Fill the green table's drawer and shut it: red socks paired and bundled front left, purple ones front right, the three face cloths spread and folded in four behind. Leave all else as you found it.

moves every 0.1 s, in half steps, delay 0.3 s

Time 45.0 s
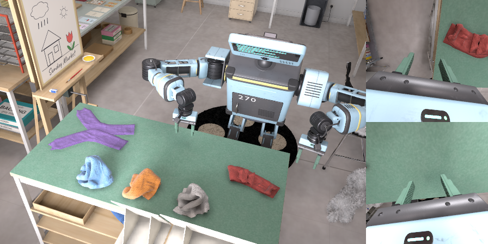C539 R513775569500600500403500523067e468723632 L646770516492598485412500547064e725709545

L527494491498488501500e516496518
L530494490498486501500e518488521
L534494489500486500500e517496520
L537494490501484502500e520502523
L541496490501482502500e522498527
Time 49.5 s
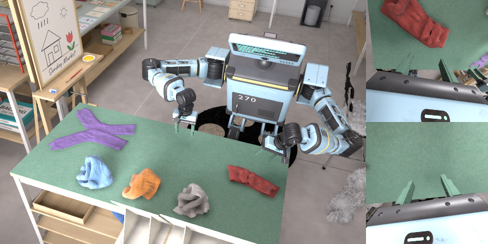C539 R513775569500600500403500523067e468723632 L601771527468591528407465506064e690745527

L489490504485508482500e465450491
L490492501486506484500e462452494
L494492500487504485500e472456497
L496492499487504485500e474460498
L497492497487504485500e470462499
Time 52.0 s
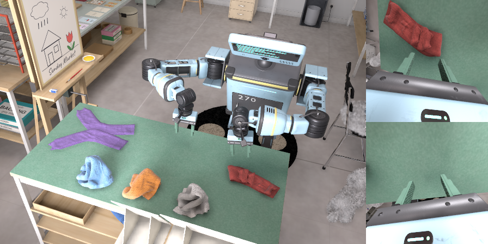C539 R513775569500600500403500523067e468723632 L577776532514599497403515518061e647718526

L488558502
L492562503
L496552501
L498540501
L500520500
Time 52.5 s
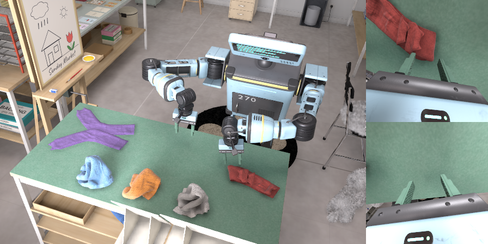C539 R513775569500600500403500523067e468723632 L572790533518598497403518514057e637726529

hold
hold
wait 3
L500502500
L500506500
L502508499
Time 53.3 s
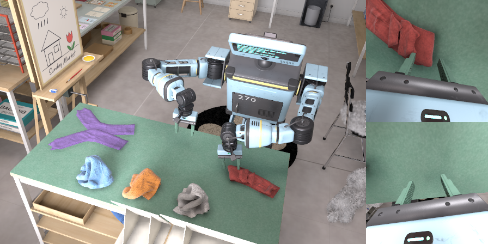C539 R513775569500600500403500523067e468723632 L571798534518598497403518514057e637731530

L502506499
L502506499
L500506500
L500506500
L500506500
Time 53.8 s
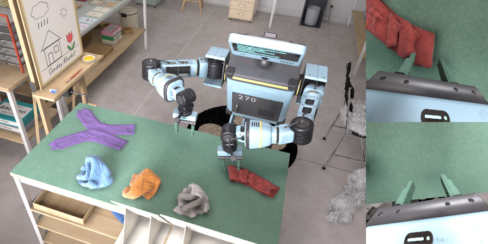C539 R513775569500600500403500523067e468723632 L572800534518598497403518514057e637731530

L502506499
L502506499
L502506499
L500506500
L500506500
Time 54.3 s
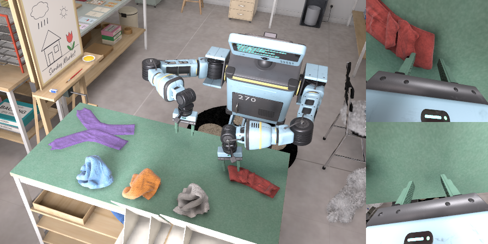C539 R513775569500600500403500523067e468723632 L572801533518598497403518514057e637732530

L503506501500500500493
L504504501
L506500498500500500486
L506500498
L506500498500500500490
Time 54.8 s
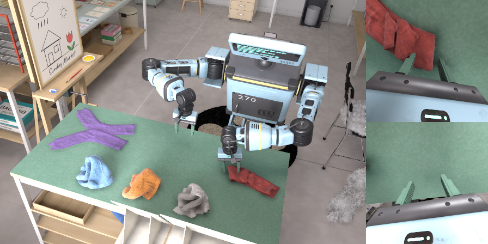C539 R513775569500600500403500523067e468723632 L572803534518598497403518514056e637733530

L508502497500500500490
L508504497500500500494
L508506499
L508506499500500500493
L508506499
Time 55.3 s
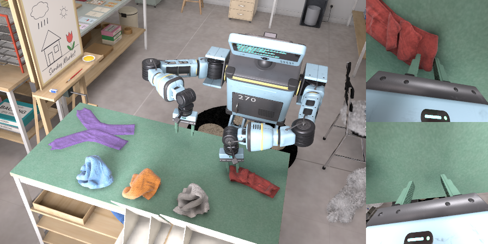C539 R513775569500600500403500523067e468723632 L574803533518598497403518514027e639733529

L506504498500500500492
L506504498
L508504497500500500495
L508504497
L508504497
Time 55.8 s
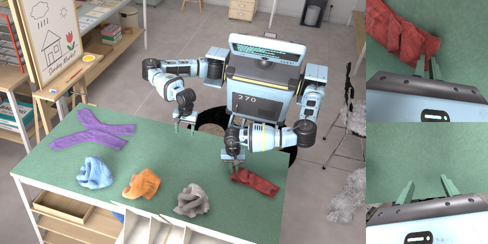C539 R513775569500600500403500523067e468723632 L576804533518598497403518514013e641734529

L508504499
L506504500
L504504499
hold
hold
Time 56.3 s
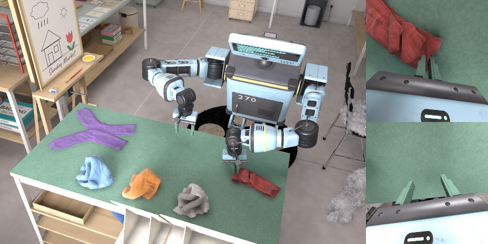C539 R513775569500600500403500523067e468723632 L578804533518598497403518514009e642734528

hold
L506496498
L508484497501502502500
L511472494501504504500
L515462493501506502500
L516462490501506502500
L518462490501506504500
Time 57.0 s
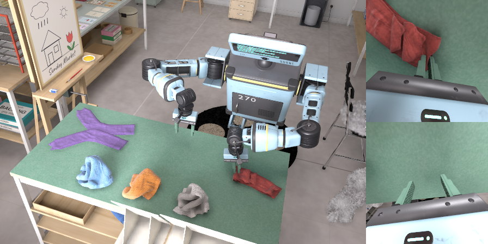C539 R513775569500600500403500523067e468723632 L579802532517599497403517515008e644733527

L520466489501506504500
L519470487502506506500
L520470485504510511500
L522472484505512515500
L526472483506514517500
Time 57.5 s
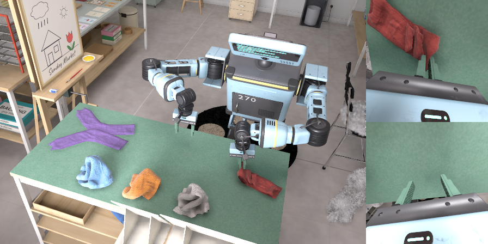C539 R513775569500600500403500523067e468723632 L584792530513599497403513521008e651728525

L528474482506514517500e561490494
L527478480508514516500
L527482478508514516500
L528488478506514517500
L529496480508514518500
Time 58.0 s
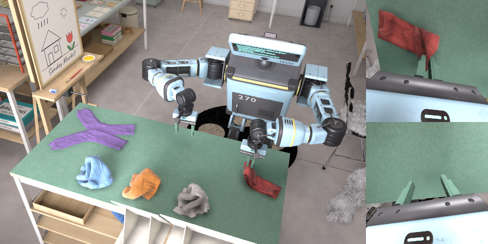C539 R513775569500600500403500523067e468723632 L591784525498600501406497533008e666726523

L529500480511512520500
L530502477510512518500
L532506477510512518500
L532508477511512520500
L530510477511512520500
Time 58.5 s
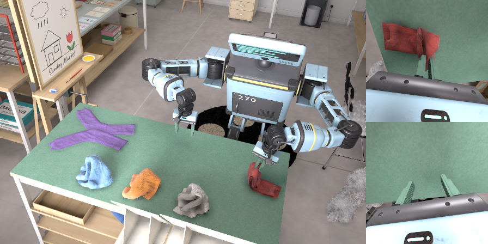C539 R513775569500600500403500523067e468723632 L598782520482598509412480542008e683729524

L528512478512512517500
L525512479512512517500
L521514482511510520500
L518520485512510517500e520518510
L515526489512510517500
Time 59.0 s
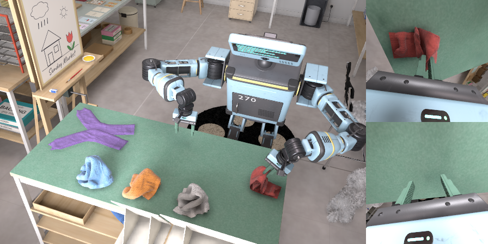C539 R513775569500600500403500523067e468723632 L607785513466591523424459549008e696735527

L513532489512508517500
L511536490511508515500
L508532493510508511500
L505522496507504508500
L502512499504502505500
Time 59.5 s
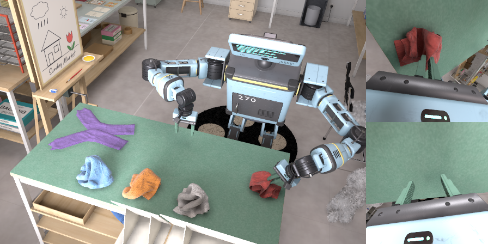C539 R513775569500600500403500523067e468723632 L611791509455582535435443550008e701742530

L500504500
hold
hold
hold
hold
hold
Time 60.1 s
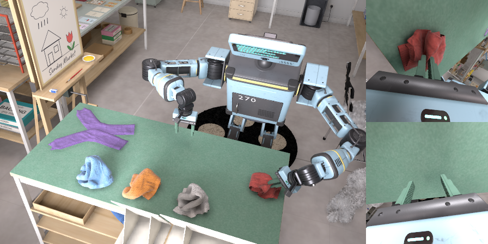C539 R513775569500600500403500523067e468723632 L613796508451577541441436549008e700746531

hold
L503500497500500500504
L508498493500500500521
L518492485
L528484478500500500508
L540472474499502496500
L548460473496502495504
L554450484490504489500e529458505
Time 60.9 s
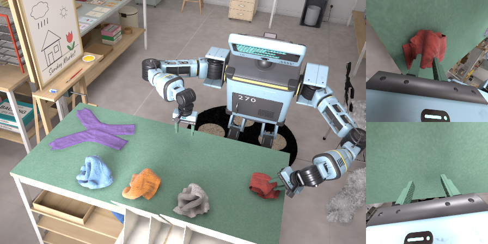C539 R513775569500600500403500523067e468723632 L616795506451577541441436549034e701746531

L556446498483504480505
L551446513480506477500
L547456522480506479500
L539470527481506481500
L530484534481508481503
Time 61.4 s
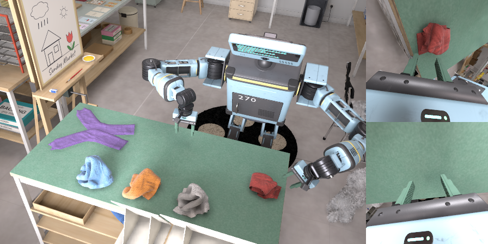C539 R513775569500600500403500523067e468723632 L629782502461585535436448557043e707737532

L529492541481510481500
L529494547482510483500
L531494555482510483500
L533494561479510482500
L533496567479512482500e523482518
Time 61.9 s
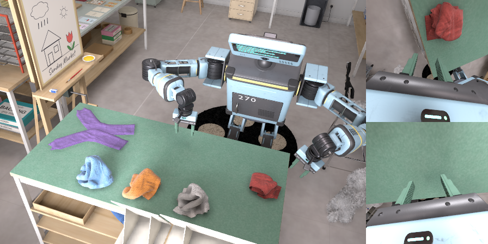C539 R513775569500600500403500523067e468723632 L639776512480596520434471569046e716730536

L532498570482510483503e520484516
L529500560487508485500e517490513
L521500544491506491500
L510500524
hold
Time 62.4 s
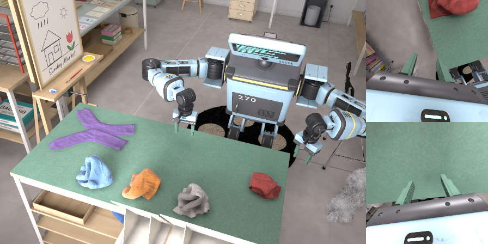C539 R513775569500600500403500523067e468723632 L647775528496600504438494578049e723726542

L500500500500500500500
hold
hold
hold
hold
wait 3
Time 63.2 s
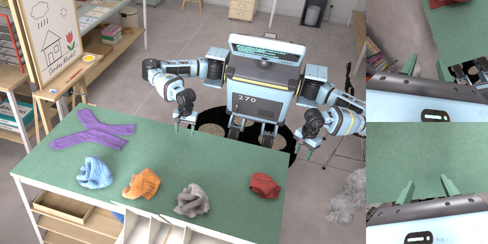C539 R513775569500600500403500523067e468723632 L649775534500600500440500580049e725726543

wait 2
L485500492500508500505
L472500484500516500514
L457500479502524499500
L447502474502530499509
L442504471500532500500
L442504473500534500508
L446504476500534500500
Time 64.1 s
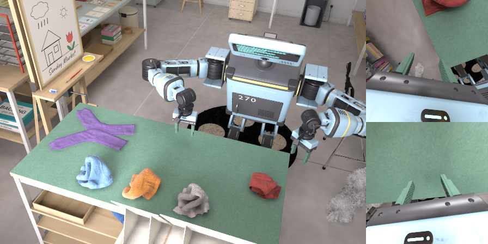C539 R513775569500600500403500523067e468723632 L645775532500600500447500585063e719726539

L446504478500534500509
L447506480498534501500
L449508479498532501509
L449510481500532500500
L450510483500534500509e451498485
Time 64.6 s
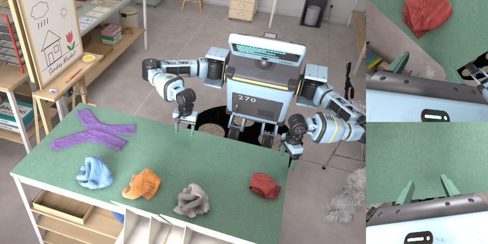C539 R513775569500600500403500523067e468723632 L628776524500600501479499598089e704727530

L449510486500534500500
L451512487500532500500
L452526489500532500503
L454538490500530500500
L464542493500522500500
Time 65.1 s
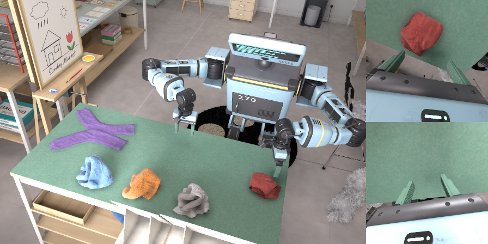C539 R513775569500600500403500523067e468723632 L614778519500600501511499599107e690728525

L476538498498516501500
L487522498
hold
L500500500501500502500
hold
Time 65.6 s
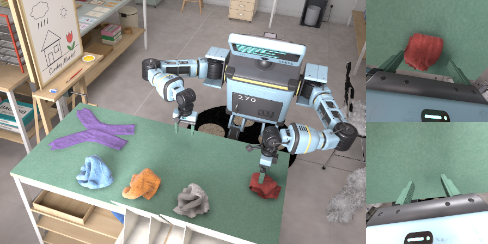C539 R513775569500600500403500523067e468723632 L604788516501600500536499593110e679733523

hold
L503510497500502500500
L506522494500504500500
L506534492500504500500
L506542492500506500500
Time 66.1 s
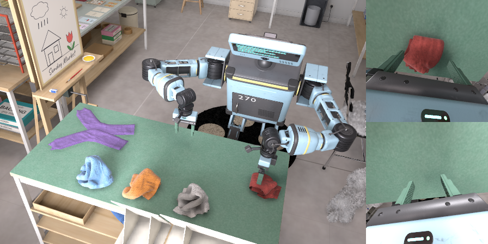C539 R513775569500600500403500523067e468723632 L603789516500600500536500593110e679733523

L503548495e501516502
L501546497500502500500
L499536498
L500528500
hold
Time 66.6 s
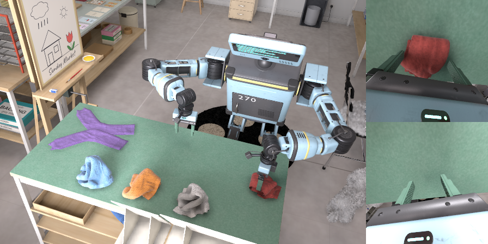C539 R513775569500600500403500523067e468723632 L605799515500600500540500591110e680738524

L500504500
hold
hold
hold
L500500500500500500491
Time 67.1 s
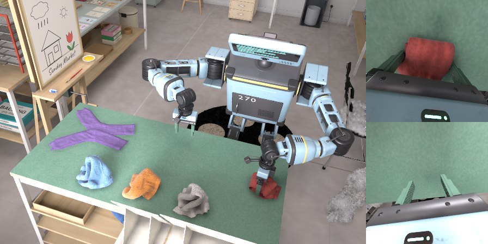C539 R513775569500600500403500523067e468723632 L605805515500600500541500591110e679740524

hold
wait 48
L500500500500500500490
L500500500500500500490
L500500500500500500490
L500500500500500500490
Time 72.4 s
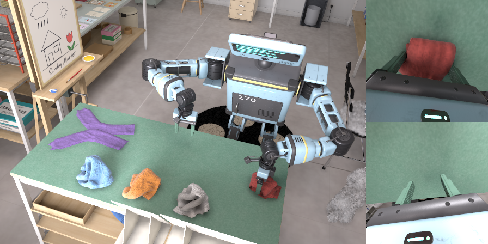C539 R513775569500600500403500523067e468723632 L605805514500600500541500591101e679740524

hold
hold
L500500500500500500490
L500500500500500500490
L500500500500500500490
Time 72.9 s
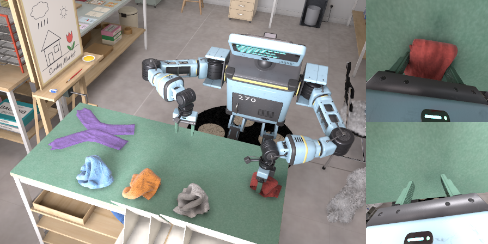C539 R513775569500600500403500523067e468723632 L605805514500600500541500591081e679740524

L500502500500500500490
hold
hold
L500500500500500500490
L501500502500500500490
L500500500500500500490
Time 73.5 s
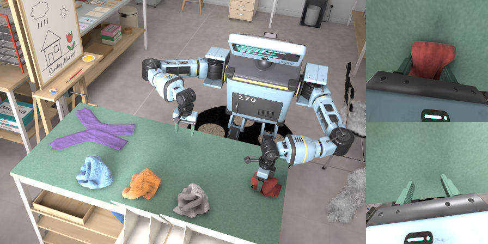C539 R513775569500600500403500523067e468723632 L605805514500600500541500591062e679741525

L500500500500500500490
hold
L500500500500500500503
L500500500500500500492
L500502500500500500490
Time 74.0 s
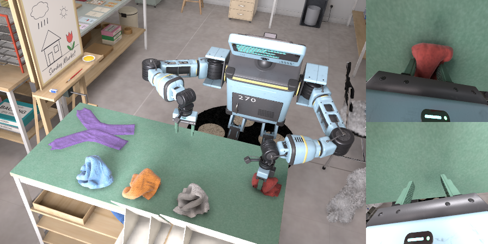C539 R513775569500600500403500523067e468723632 L605805515500600500541500591042e680741524

hold
hold
hold
L500500500
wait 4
L501488502
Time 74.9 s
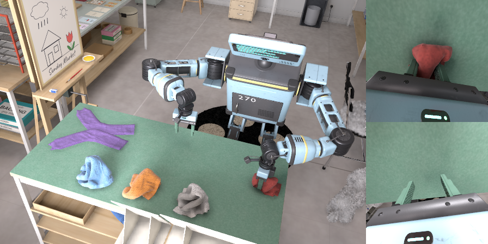C539 R513775569500600500403500523067e468723632 L605805515500600500541500591035e680741524

L501472502
L503456503
L504444507502500499500
L508442510
L511444513
L516446518e515468499
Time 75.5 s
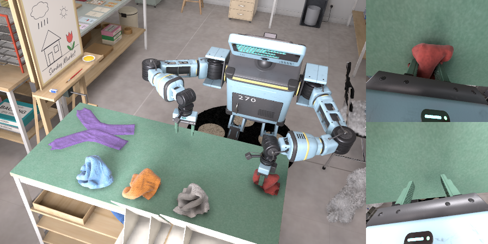C539 R513775569500600500403500523067e468723632 L605797515500600500541500591035e680738524

L522448520
L521460518
L517474513
L508486506499500498503
hold
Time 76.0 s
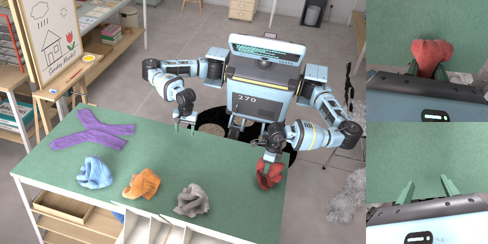C539 R513775569500600500403500523067e468723632 L609782520500600500541500591034e684730524

hold
L501500502500500500497
hold
L500500500
L499502498500500500496
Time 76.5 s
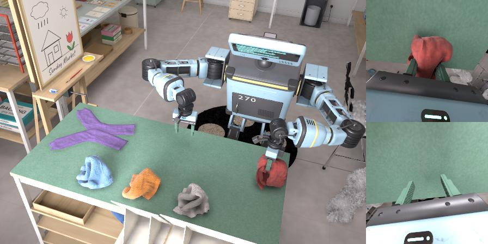C539 R513775569500600500403500523067e468723632 L610780521501600500541500591038e686729524

L500502500500500500508
L500500500500500500503
hold
hold
hold
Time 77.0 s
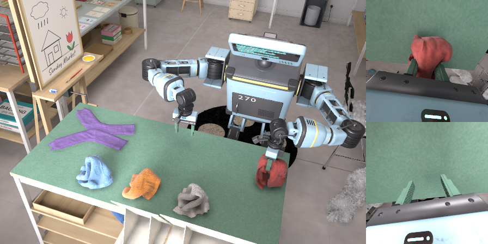C539 R513775569500600500403500523067e468723632 L610780521501600500541500591036e686729524

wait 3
L500500500500500500490
L500500500500500500490
L500500500500500500490
L500500500500500500490
hold
hold
L500500500500500500491
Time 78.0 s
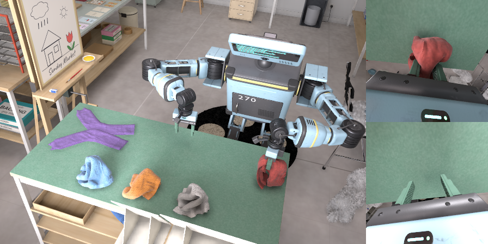C539 R513775569500600500403500523067e468723632 L610780521501600500541500591027e686729524

L500500500500500500491
L500500500500500500494
L500500500500500500494
L500500500500500500495
L500500500500500500495
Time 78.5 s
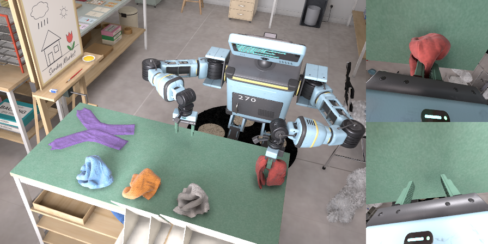C539 R513775569500600500403500523067e468723632 L610780521501600500541500591011e686729524

L500500500500500500495
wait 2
L501498502
L504486501
L507472502
L512458504
L516448505500498500500
L518442504
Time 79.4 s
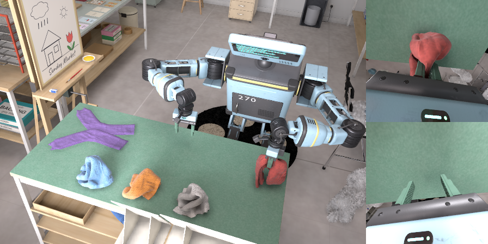C539 R513775569500600500403500523067e468723632 L611779521501600500541500591010e686728524

L516440505500498500500e514468504
L516440505500496500500e512466504
L516442505e510468505
L516442503502498499500e513464506
L516444503e513454508
